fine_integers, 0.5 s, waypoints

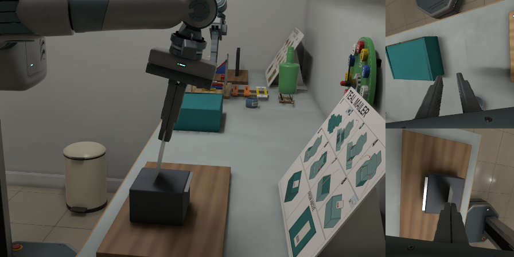R 581 -588 1034, -22 3 -98, -97 10 22, 0. L 708 415 1021, -6 -46 -88, 10 88 -47, 30. Base. Camera 641 -1501 1332, 0 95 -30, 100 1 3
58091,-58796,103359,19962,-22183,-2536,10,70833,41505,102063,-1700,-30156,7475,2987,0,0,0

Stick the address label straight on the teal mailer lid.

57597,-58723,105195,19920,-22118,-2522,0,70793,41474,102145,-1661,-30219,7477,2988,-11,38,0
